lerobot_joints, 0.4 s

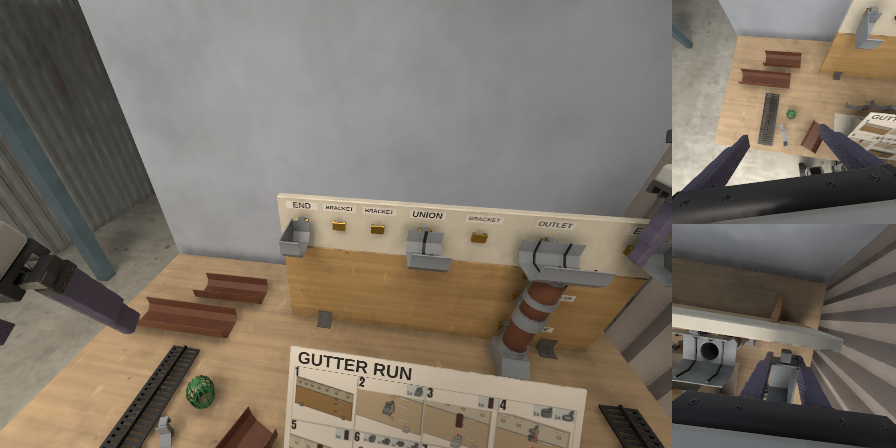R joints 98 65 -78 49 80 -106 -3, 470 -617 343, 1 0 -100, -25 -97 0, 40. L joints 143 69 -117 131 -78 86 -122, 389 280 392, 34 0 -94, 0 -100 0, 128. Torso joints 390. Base. Camera 159 -10 659, 83 -9 -54, -11 -99 0
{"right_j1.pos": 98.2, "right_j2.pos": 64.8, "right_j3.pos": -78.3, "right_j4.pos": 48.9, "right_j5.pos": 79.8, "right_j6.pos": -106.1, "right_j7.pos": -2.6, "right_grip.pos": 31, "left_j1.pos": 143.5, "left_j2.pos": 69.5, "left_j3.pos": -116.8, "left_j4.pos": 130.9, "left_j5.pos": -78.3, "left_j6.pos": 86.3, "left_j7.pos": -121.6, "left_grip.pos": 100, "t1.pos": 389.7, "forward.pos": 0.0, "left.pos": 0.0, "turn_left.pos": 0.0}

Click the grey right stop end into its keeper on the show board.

{"right_j1.pos": 97.9, "right_j2.pos": 61.0, "right_j3.pos": -78.4, "right_j4.pos": 41.6, "right_j5.pos": 79.0, "right_j6.pos": -104.7, "right_j7.pos": -6.0, "right_grip.pos": 0, "left_j1.pos": 143.5, "left_j2.pos": 69.5, "left_j3.pos": -116.8, "left_j4.pos": 131.0, "left_j5.pos": -78.3, "left_j6.pos": 86.4, "left_j7.pos": -121.6, "left_grip.pos": 100, "t1.pos": 389.7, "forward.pos": 0.0, "left.pos": 0.0, "turn_left.pos": 0.0}
